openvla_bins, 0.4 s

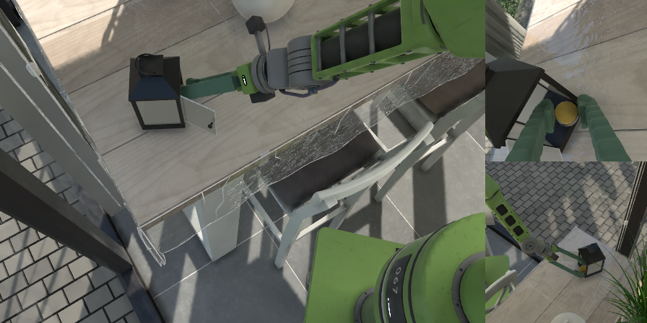R -122 -152 866, -73 2 69, 63 -39 67, 36. Camera 794, 4 -39 -92

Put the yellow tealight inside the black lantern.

123 128 130 128 128 128 78
